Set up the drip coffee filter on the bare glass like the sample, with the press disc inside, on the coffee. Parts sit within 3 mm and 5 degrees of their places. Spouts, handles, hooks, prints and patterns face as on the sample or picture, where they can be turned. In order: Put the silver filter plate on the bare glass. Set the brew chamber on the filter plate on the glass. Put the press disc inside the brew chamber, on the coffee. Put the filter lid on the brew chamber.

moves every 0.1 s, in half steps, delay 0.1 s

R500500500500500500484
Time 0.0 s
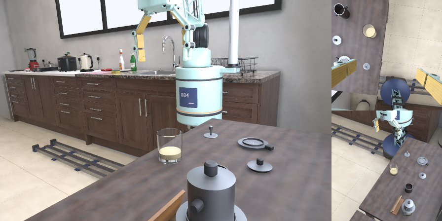C514 R497507447500600500420500560176e522340527

R504504499500498500500
R512510497500494500468
R525520491500488500500
R539530485500482500473
R556544478500476500500
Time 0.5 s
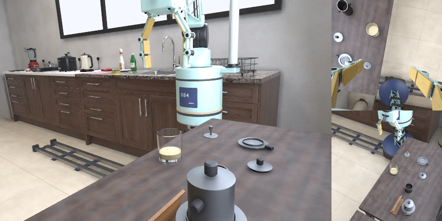C514 R502511445500600500415500553135e524342523

R570554475500470500477
R577562471500464500500
R581562470498462499500
R583564469498462499500
R581564472498464499500
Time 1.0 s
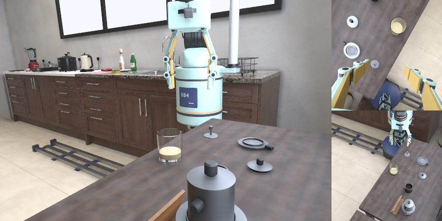C514 R524528437499600501402499522112e534351509

R583564469497464497500
R583564469497462497500
R583564469498462499500
R583564469499462498500
R581564470499462496500
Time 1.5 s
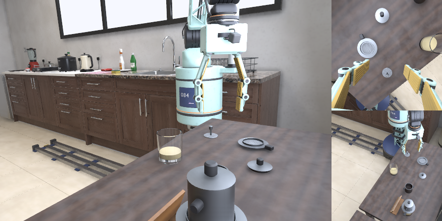C514 R547546428498600501401499486112e548364493

R579564470497464497500
R569554473497468497500
R559544480497474497500
R541532485497482497500
R528520490497488497500
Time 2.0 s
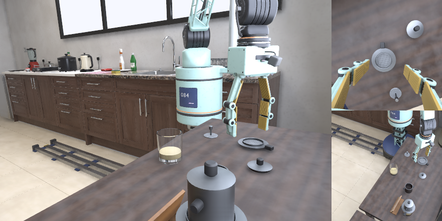C514 R565561422499600501409499458112e559376484

R512510492497494497500
hold
hold
hold
hold
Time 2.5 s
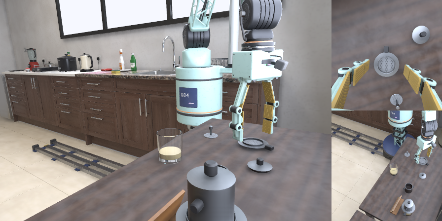C514 R566562421500600500410500457112e560377483

R500508500
R502518499
R502526499
R500528500500500500472
R500518500
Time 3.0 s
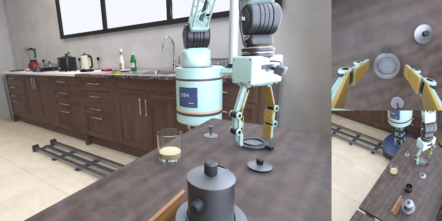C514 R566567421500600500410500457112e560380480

R500508500
hold
hold
hold
R500496500
